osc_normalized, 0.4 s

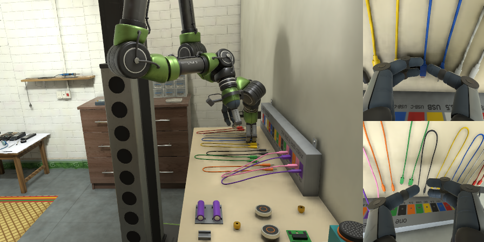R 294 -72 919, 8 21 -97, -37 91 17, 13, tips 0 -16 130, 12 14 130, -12 14 131. L 361 104 800, 0 1 -100, -7 100 1, 8, tips 0 14 128, 12 -9 131, -12 -13 131. Base. Camera 321 -1067 1225, -21 94 -27, 98 20 -5

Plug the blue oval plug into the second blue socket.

[0.000, 0.000, 0.000, 0.000, 0.000, 0.000, 0.79, 0.000, 0.000, 0.000, 0.000, 0.000, 0.000, 0.000, 0.000, 0.000, 0.000, 0.000, 0.000, 0.000, 0.000, 0.000, 1.00, 0.000, -0.102, -0.079, 0.000, 0.071, -0.052, 0.000, 0.089, -0.049, 0.000, 0.000, 0.000]
